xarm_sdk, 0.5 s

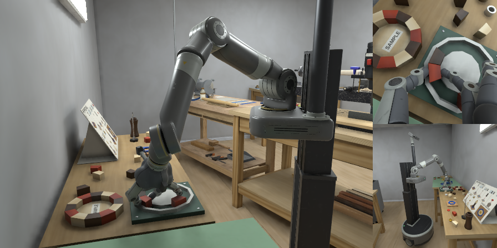R 486 415 928, 39 -38 -84, -65 -76 4, 28, tips 0 -27 176, 30 113 166, 0 24 178, -30 114 165. Base. Camera 156 1220 1366, 22 -95 -22, -97 -22 -2
arm.set_servo_cartesian([486.4, 415.1, 927.9, 177.2, -33.0, -39.1])
arm.set_gripper_position(154)
arm.move_thumb(0.0, -27.0, 175.8)
arm.move_index(30.3, 113.3, 166.2)
arm.move_middle(0.0, 23.9, 177.5)
arm.move_ring(-30.3, 113.9, 165.5)
base.move(0.0, 0.0, 0.0)

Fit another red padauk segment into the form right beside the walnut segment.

arm.set_servo_cartesian([486.6, 415.5, 928.3, 177.1, -33.0, -39.1])
arm.set_gripper_position(155)
arm.move_thumb(0.0, -27.7, 175.7)
arm.move_index(30.3, 113.3, 166.3)
arm.move_middle(0.0, 25.1, 177.6)
arm.move_ring(-30.3, 113.6, 165.7)
base.move(-0.1, 0.0, 0.0)
